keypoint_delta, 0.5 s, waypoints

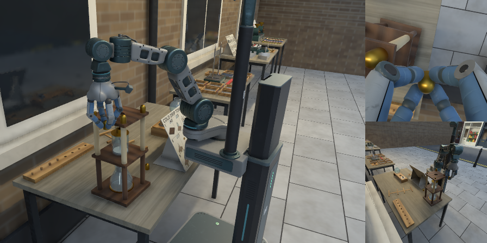R -250 436 993, 5 100 3, -84 6 -54, 18, tips 0 -18 158, 19 0 157, 0 19 158, -19 0 158. Base. Camera 835, 2 39 92, 100 -6 0

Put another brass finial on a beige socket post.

R437470595492502485513500510t500509496i489500495m500486493r513500493 B500500500
